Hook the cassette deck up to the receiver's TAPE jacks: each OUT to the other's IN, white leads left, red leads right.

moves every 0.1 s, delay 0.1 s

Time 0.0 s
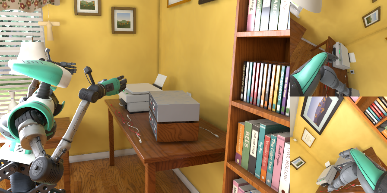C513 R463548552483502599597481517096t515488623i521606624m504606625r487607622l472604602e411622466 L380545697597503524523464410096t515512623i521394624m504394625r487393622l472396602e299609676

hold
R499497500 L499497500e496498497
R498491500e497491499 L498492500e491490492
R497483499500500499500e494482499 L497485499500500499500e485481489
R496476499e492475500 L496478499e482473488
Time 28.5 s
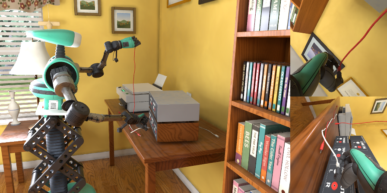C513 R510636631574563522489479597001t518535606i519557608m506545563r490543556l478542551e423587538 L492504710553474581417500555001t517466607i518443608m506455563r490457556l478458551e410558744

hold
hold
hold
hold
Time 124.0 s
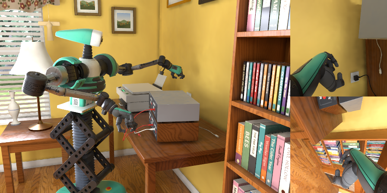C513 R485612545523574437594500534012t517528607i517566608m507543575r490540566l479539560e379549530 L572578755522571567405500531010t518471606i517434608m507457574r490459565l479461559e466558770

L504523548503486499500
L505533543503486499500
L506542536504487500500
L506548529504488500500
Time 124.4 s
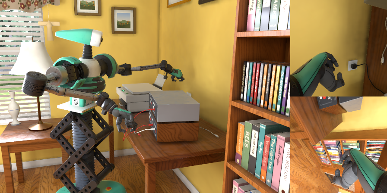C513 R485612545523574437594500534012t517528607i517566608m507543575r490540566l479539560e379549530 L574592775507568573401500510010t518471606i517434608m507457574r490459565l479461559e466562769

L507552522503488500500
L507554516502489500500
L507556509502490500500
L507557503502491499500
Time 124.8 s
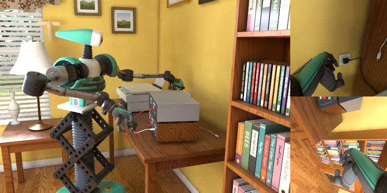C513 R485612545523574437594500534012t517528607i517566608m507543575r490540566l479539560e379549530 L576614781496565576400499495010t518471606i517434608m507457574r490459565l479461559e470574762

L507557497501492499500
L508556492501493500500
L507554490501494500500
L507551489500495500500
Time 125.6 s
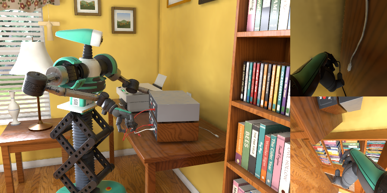C513 R485613545523574437594500534012t517528607i517566608m507543575r490540566l479539560e379549530 L579649777486565575402500482010t518471606i517434608m507457574r490459565l479461559e481590740

L501507498
L501502499500500500500
hold
L500500499
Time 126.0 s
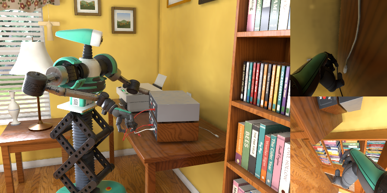C513 R485613545523574437594500534012t517528607i517566608m507543575r490540566l479539560e379549530 L579650777486564575402500482010t518471606i517434608m507457574r490459565l479461559e482590738

hold
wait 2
L499501500
L499503499
L498507498500501500500
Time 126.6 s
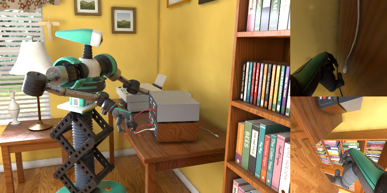C513 R485613545523574437594500534012t517528607i517566608m507543575r490540566l479539560e379549530 L579651777486564575402500482010t518471606i517434608m507457574r490459565l479461559e482590738

L498510497
L498512498500501500500
L499511498
L500508499
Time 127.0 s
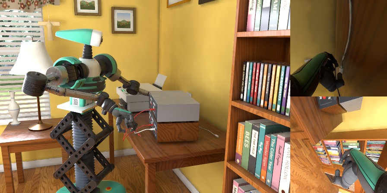C513 R485613545523574437594500534012t517528607i517566608m507543575r490540566l479539560e379549530 L578655776487564575401500483010t518471606i517434608m507457574r490459565l479461559e482591737

L500505499
L500503500
hold
L500503500i500501500
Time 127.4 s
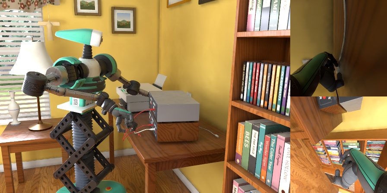C513 R484612545523574437594500534012t517528607i517566608m507543575r490540566l479539560e379549530 L578656776487564575401500483011t516471606i517434608m507457574r490459565l479461559e482591736

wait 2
L500502501500501500500t501495500i500505500
L500501503
L500501503500501501500i501505500
Li501505500
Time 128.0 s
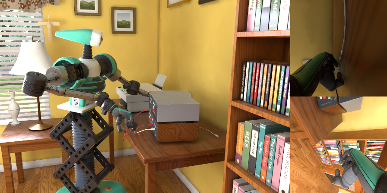C513 R485613545523574437594500534012t517528607i517566608m507543575r490540566l479539560e379549530 L579656776488564576401500484004t517467606i518439608m507457574r490459565l479461559e482591736

Li501505500
L499502500500500500500t500499500i500505500
Lt500497500i499500500
Lt500499499i500502499
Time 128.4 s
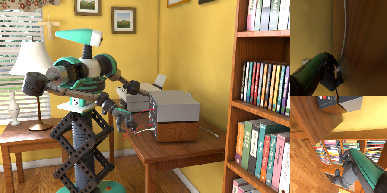C513 R485613545523574437594500534012t517528607i517566608m507543575r490540566l479539560e379549530 L579656776488564576401500485002t517466606i518442608m507457574r490459565l479461559e482591736

Lt501496497i501505497m500500497r500500498l500500498
Lt502494496i502508495r500500497l501500497
L500501501t502493496i502509495m500500497
L499498501t501492496m500500497r500500497l501499497
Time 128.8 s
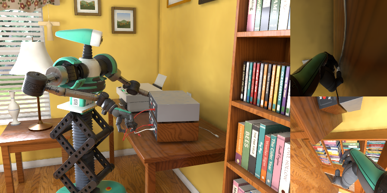C513 R485613545523574437594500534012t517528607i517566608m507543575r490540566l479539560e379549530 L578656776488564576401500485001t517465605i519442607m507457571r490459563l479461557e482591736

L499495502t501490496i501510496m500500497r500500497
L500488504t501492497i501508497m500500497l500500498
L500481505t501495498i501505498m500500497r500499497l500500498
L499474506502501500500t501496498i501504499m500500497l500500498
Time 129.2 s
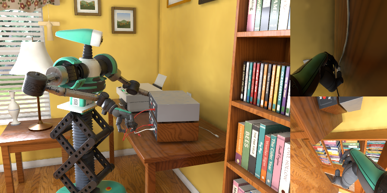C513 R485613545523574437594500534012t517528607i517566608m507543575r490540566l479539560e379549530 L578652777488564576401500485001t518466606i519443607m507456567r490459559l479460554e480591740

L498469507503501500500m500500497r500499497l500499498
L498463508505501501500m500500497l500499498
L498457508507501501500t500494497i500505497m500499498r500499498e495487519
L498452507510501501500t500495497i500504497l500499499e495485519
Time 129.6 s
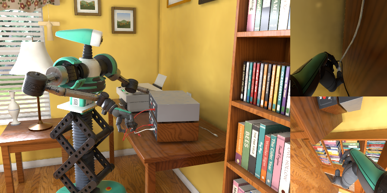C513 R485612545523574437594500534012t517528607i517566608m507543575r490540566l479539560e379549530 L578640780489560579401500486001t518466606i519443608m507456564r490458557l478459552e477587747

L498450507511502502500t500494497i501505497m500499499r499499499
L498450507512502502500t500493496i501506496
L498449508512502502500t501492496i502507496
L498450507512502501500t501491495i502508495
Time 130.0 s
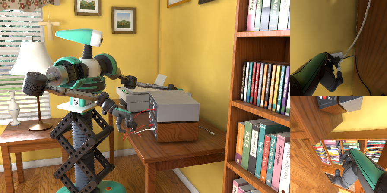C513 R485613545523574437594500534012t517528607i517566608m507543575r490540566l479539560e379549530 L577616784491545589401500489001t518466606i519443607m507455563r490457556l478458551e476581754

L498449507512502501500t501492496i501507496
L497449507512502501500t500495498i500504498
L497449506512503501500t500496498
L496449505512504501500
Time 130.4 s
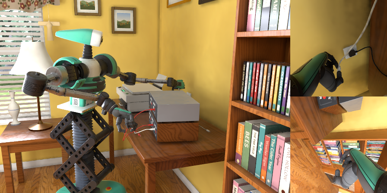C513 R485613545523574437594500534012t517528607i517566608m507543575r490540566l479539560e379549530 L577595787494530595400501493002t518466606i519443608m507455563r490457556l478458551e474574760

L495449504512504500500
L494449503512504500500
L494449502512505500500e491471515
L495449502512506500500
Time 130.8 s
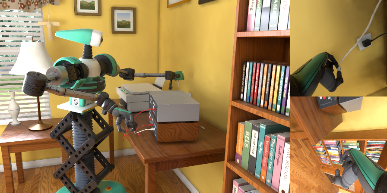C513 R485613545523574437594500534012t517528607i517566608m507543575r490540566l479539560e379549530 L575576788499515599400501499002t518466606i519443608m507455563r490457556l478458551e471564766

L494449502512506499500
L494450501512506499500
L493449501512506500500
L492449500511506500500
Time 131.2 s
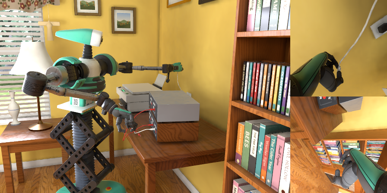C513 R485613545523574437594500534012t517528607i517566608m507543575r490540566l479539560e379549530 L573552789509496600400501509002t518466606i519443608m507455563r490457556l478458551e465549771

L490449498511506499500t500495497
L486451493509506499500t500496498
L481453488508505499500
L475457483506505499500t501495497
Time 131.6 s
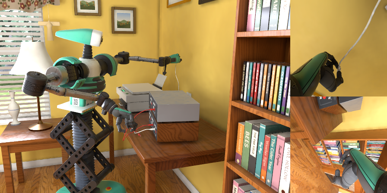C513 R485613545523574437594500534012t517528607i517566608m507543575r490540566l479539560e379549530 L569534787517484597401500517002t517466606i519443608m507455563r490457556l478458551e457528772

L471462480505505499500t500496498
L467468477504504500500t501494497
L466473474503503500500i501506497
L467480474502502500500t501492496i501507497
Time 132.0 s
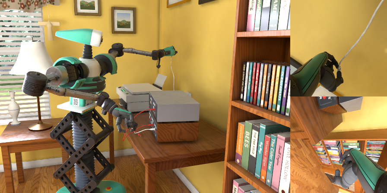C513 R485613545523574437594500534012t517528607i517566608m507543575r490540566l479539560e379549530 L557519778523477595403500524001t518466606i519443608m507455563r490457556l478458551e444515771

L470486476501502499500t501491495i501508496
L475491479501501499500t501490494i502509495
L479494482501501500500t501489494
L483496485t501488494i502510495
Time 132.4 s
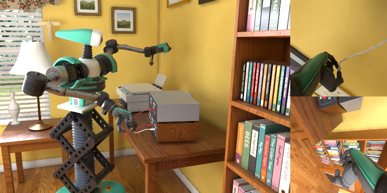C513 R485613545523574437594500534012t517528607i517566608m507543575r490540566l479539560e379549530 L546513769526475593404500526001t518465606i519443608m507455563r490457556l478458551e436511769

L485497488t501490495i501509495
L487497489500500500500t501491496i500508496
L488498490t501495498i500505498
L490498492
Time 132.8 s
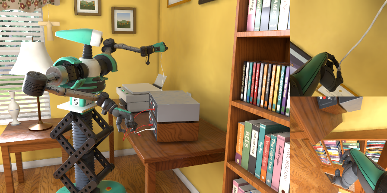C513 R485613545523574437594500534012t517528607i517566608m507543575r490540566l479539560e379549530 L540512764527475593404500527001t517465606i519443608m507455563r490457556l478458551e432510769

L493498494500500499500
hold
L499499499
hold
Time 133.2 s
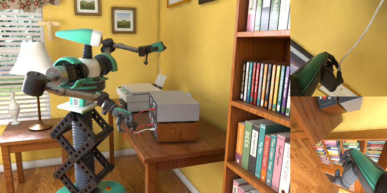C513 R485613545523574437594500534012t517528607i517566608m507543575r490540566l479539560e379549530 L537512762526474593404501527001t518466606i519443608m507455563r490457556l478458551e431510769

hold
hold
hold
hold
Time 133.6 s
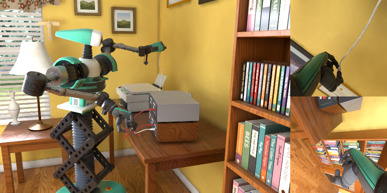C513 R485613545523574437594500534012t517528607i517566608m507543575r490540566l479539560e379549530 L537512762526474593404501527001t518466606i519443608m507455563r490457556l478458551e431510769

hold
hold
hold
hold
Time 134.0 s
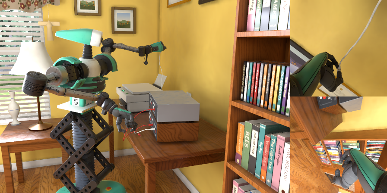C513 R485613545523574437594500534012t517528607i517566608m507543575r490540566l479539560e379549530 L537512762526474593404501527001t518466606i519443608m507455563r490457556l478458551e431510769

L501500500
L502500498500501500500 B500500501
L504500496 B499499503
L507499495500502500500 B498499506
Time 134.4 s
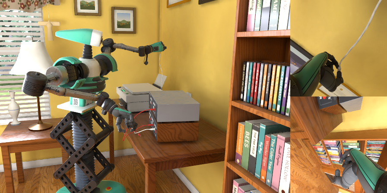C513 R485613545523574437594500535012t517528607i517566608m507543575r490540566l479539560e380549530 L538512761527474593404501528001t518466606i519443608m507455563r490457556l478458551e432510769

L509499493 B496499508
L510499491500502500500 B496499510
L512500490500503500500 B495498511
L515499488501503500500 B495497513
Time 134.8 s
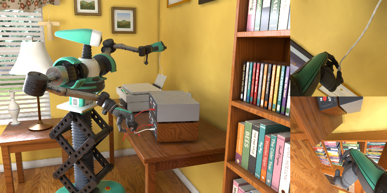C513 R486612548525574438593500537012t517528607i517566608m507543575r490540566l479539560e381549529 L538512762527475593404501528001t518466606i519443608m507455563r490457556l478458551e432512771

L518500486501503500500 B494497514
L518499484500504500500e522505500 B493497516
L520499483500504500500e523505499 B492497518
L521499483500504500500 B492497520
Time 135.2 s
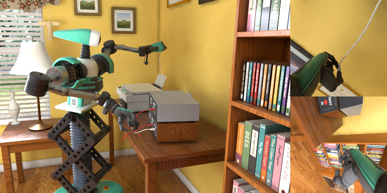C513 R488613550527574439591500541012t517528607i517566608m507543575r490540566l479539560e384549528 L538512761527474593404500528001t518466606i519443608m507455563r490457556l478458551e433514772

L523500481500505500500t501494497 B492496520
L525499479500505500500t501493496i501506496 B491496521
L526499478501505500500t501492496i501507496 B491496523
L526499477501505500500t501490495i501508495 B491496524
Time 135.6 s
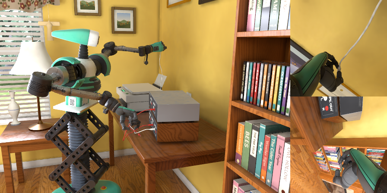C513 R490613555531574440589500546012t517528607i517566608m507543575r490540566l479539560e388549527 L538512761527475593404500528001t518466606i519443608m507455563r490457556l478458551e434516772

L527499478500506500500t501489495i502509495 B490495524
L529499476500506500500t501488494i502510494 B489495525
L529499475500506500500 B489495526
L529499474500506500500 B490496526
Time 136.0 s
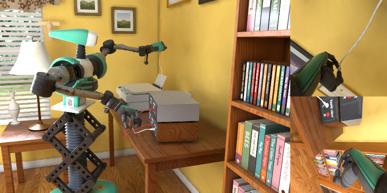C513 R492612561535574443585500552012t517528607i517566608m507543575r490540566l479539560e393549525 L538512761527474593404500528001t518465606i519443608m507455563r490457556l478458551e431510767

L529500475500506500500 B490496525
L530500475500507500500 B490495525
L530500476500506500500 B489495526
L528499475500506500500 B489495526
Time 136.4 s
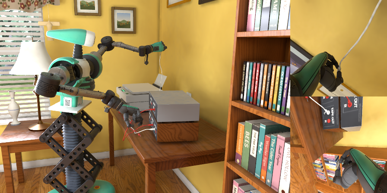C513 R495613569540574446581500559012t517528607i517566608m507543575r490540566l479539560e398549525 L539512761527474593404500528001t518465606i518443608m507455563r490457556l478458551e429505761

L527499476500506500500 B490496525
L527499477500506500500 B490495524
L527500477500506500500 B490496524
L526501479500505500500 B491496523
